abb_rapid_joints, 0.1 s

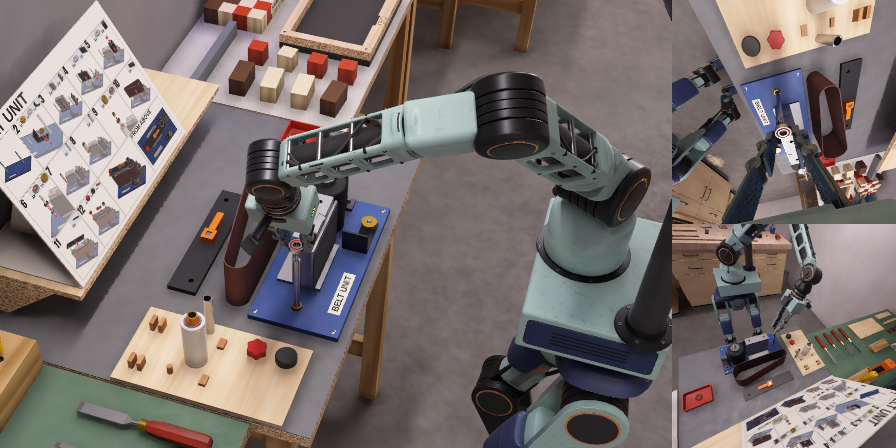R joints -63 42 -50 100 8 60 104, 479 112 178, 0 -42 -91, 100 1 0, 27. Torso joints 404. Base. Camera 96 1234 1400, 19 -68 -71, -95 -30 3
MoveAbsJ [-62.9,41.8,-49.8,99.5,8.0,59.5,104.1], vmax, fine, tool0;
g_MoveTo 26.5;
Set_torso [404.0];
Set_base [0.0,0.0,0.0];

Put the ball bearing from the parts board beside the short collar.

MoveAbsJ [-62.4,43.0,-49.0,100.3,8.7,57.7,104.2], vmax, fine, tool0;
g_MoveTo 15.7;
Set_base [-0.1,-0.1,0.0];
